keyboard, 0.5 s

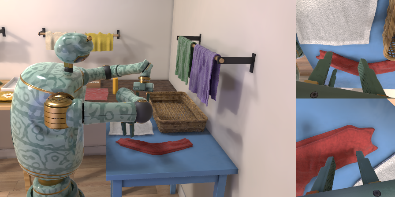R -77 658 1323, 8 100 2, -84 6 54, 38. L -13 554 1499, -6 94 -34, 99 0 -17, 47. Base. Camera 715, 1 33 94, 100 -4 0

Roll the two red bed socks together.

R> a31 f10 w14 k4 q5 x3
